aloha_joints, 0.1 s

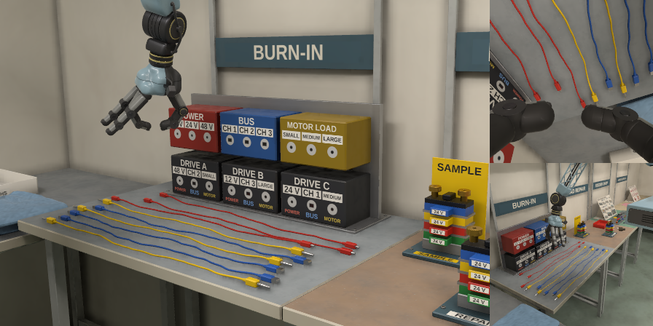R joints 13 62 26 99 -17 22 -149, 724 162 1093, 1 29 -96, -96 26 7, 23, tips 0 -27 158, 30 121 160, 0 19 160, -30 121 160. Torso joints 901. Camera -127 -1266 1330, 62 76 -20, 77 -63 -3
[0.220, 1.088, 0.459, 1.724, -0.298, 0.381, -2.592, 0.15, 0.000, -0.027, 0.158, 0.030, 0.121, 0.160, 0.000, 0.019, 0.160, -0.030, 0.121, 0.160, 0.901]

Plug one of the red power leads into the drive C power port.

[0.185, 1.176, 0.515, 1.593, -0.329, 0.462, -2.664, 0.12, 0.000, -0.023, 0.158, 0.030, 0.125, 0.157, 0.000, 0.019, 0.160, -0.030, 0.125, 0.157, 0.901]
